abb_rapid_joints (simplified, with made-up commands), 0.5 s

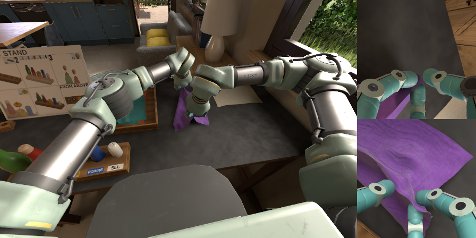R joints 96 38 -95 124 -141 103 60, 488 -150 62, 37 -1 -93, -92 8 -37, 20, tips 0 -37 147, 8 3 146, -8 3 146. L joints 88 -12 -87 47 -142 79 44, 701 -143 70, 56 -14 -81, 83 9 56, 7, tips 0 17 147, 8 -3 146, -8 -3 146. Torso joints 245. Base. Head -10 48. Camera 104 -16 478, 65 -11 -75, -17 -98 0
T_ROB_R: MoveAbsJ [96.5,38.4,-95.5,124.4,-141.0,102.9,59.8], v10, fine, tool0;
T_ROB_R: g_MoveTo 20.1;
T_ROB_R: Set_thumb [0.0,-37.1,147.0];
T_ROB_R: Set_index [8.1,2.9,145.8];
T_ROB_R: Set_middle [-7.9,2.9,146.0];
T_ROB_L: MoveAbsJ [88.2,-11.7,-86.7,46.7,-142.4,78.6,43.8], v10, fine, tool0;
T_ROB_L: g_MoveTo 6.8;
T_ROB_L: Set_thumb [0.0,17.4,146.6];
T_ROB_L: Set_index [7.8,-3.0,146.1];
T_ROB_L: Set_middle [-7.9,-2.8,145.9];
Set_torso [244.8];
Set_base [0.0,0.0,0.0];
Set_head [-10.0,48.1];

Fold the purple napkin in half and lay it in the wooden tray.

T_ROB_R: MoveAbsJ [96.8,38.5,-95.2,124.3,-140.5,102.8,59.1], v10, fine, tool0;
T_ROB_R: g_MoveTo 5.1;
T_ROB_R: Set_thumb [0.0,-37.3,147.0];
T_ROB_R: Set_index [4.5,2.7,144.4];
T_ROB_R: Set_middle [-3.5,1.7,144.2];
T_ROB_L: MoveAbsJ [88.5,-11.7,-86.7,46.9,-142.3,78.9,43.8], v10, fine, tool0;
T_ROB_L: g_MoveTo 0.0;
T_ROB_L: Set_thumb [0.0,17.2,145.8];
T_ROB_L: Set_index [4.4,-2.3,144.6];
T_ROB_L: Set_middle [-4.1,-2.4,144.3];
Set_base [0.1,0.0,0.0];
Set_head [-10.1,48.1];
